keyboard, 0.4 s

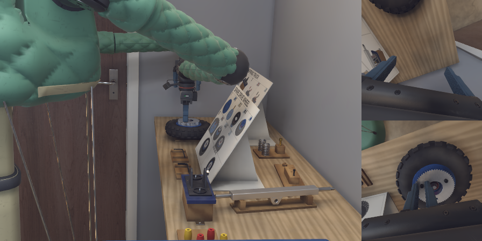R 36 498 1990, 0 100 0, -2 0 100, 15. L 41 409 2248, 0 100 0, -85 0 52, 110. Base. Camera 591, 1 25 97, 100 -3 0

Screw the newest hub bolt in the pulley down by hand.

R> q44
